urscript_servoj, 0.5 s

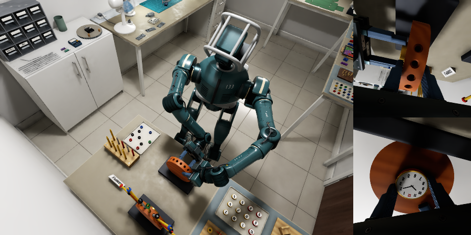R joints 100 -9 -136 99 -156 106 113, 537 -16 88, 97 -24 1, 22 86 -46, 55. L joints 98 17 -102 53 -40 74 -76, 576 14 135, -15 -63 -76, 97 -24 0, 32. Torso joints 274. Base. Camera 925 42 1036, -56 -18 -81, -39 92 7
servoj([1.7480, -0.1521, -2.3743, 1.7221, -2.7262, 1.8578, 1.9778]) # right
rq_move(127) # right
servoj([1.7059, 0.2931, -1.7753, 0.9187, -0.6912, 1.2963, -1.3183]) # left
rq_move(181) # left
set_torso([0.274])
set_base([0.000, 0.000, 0.0000])

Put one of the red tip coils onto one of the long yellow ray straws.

servoj([1.7471, -0.1540, -2.3719, 1.7320, -2.7241, 1.8694, 1.9803]) # right
rq_move(99) # right
servoj([1.7069, 0.2924, -1.7716, 0.9128, -0.6896, 1.3139, -1.3327]) # left
rq_move(144) # left
set_base([0.000, 0.000, -0.0001])
